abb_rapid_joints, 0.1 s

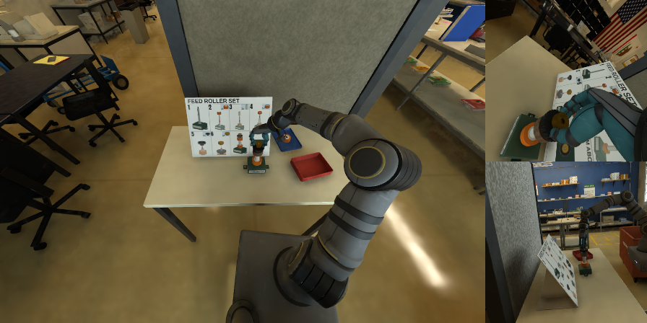R joints 33 33 51 91 9 48 -68, 513 144 997, 0 -1 -100, 32 95 -1, 29, tips 14 18 104, 18 59 105, 5 59 105. Torso joints 545. Base. Camera 14 165 1510, 61 6 -79, 10 -100 0
MoveAbsJ [32.6,33.5,50.6,91.3,9.1,48.1,-67.9], vmax, fine, tool0;
g_MoveTo 28.7;
Set_thumb [14.2,17.9,104.1];
Set_index [18.3,59.2,105.4];
Set_middle [4.8,59.2,105.2];
Set_torso [545.4];
Set_base [0.0,0.0,0.0];

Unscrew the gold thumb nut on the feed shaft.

MoveAbsJ [22.7,16.9,38.0,106.6,8.4,26.4,-30.5], vmax, fine, tool0;
g_MoveTo 36.4;
Set_thumb [13.3,13.9,104.1];
Set_index [18.7,62.9,105.4];
Set_middle [4.8,62.2,105.1];
Set_base [0.1,0.1,0.0];
